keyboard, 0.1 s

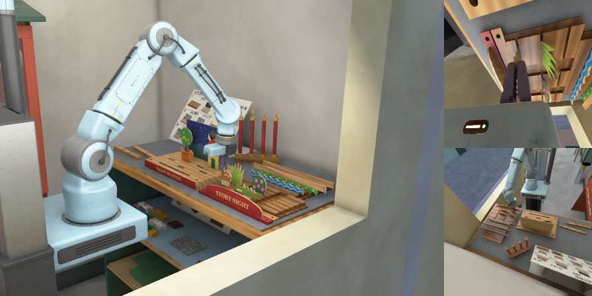R 11 500 1485, -7 99 8, 76 0 65, 3. Camera 603, 0 28 96, 100 -1 0

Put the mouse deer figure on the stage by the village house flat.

> a8 r7 w11 i1 l1 x3
